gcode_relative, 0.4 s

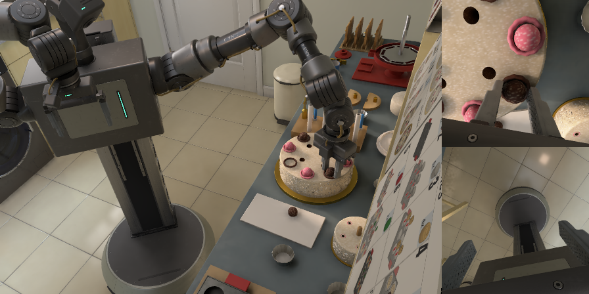R 317 0 1201, 0 0 -100, 0 -100 0, 110. L 422 629 941, 0 0 -100, 91 41 0, 33. Base. Camera 1135 226 1758, -74 10 -66, 22 97 -10

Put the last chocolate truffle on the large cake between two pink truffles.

T2 G91 G1 X1.9 Y-3.0 Z21.7
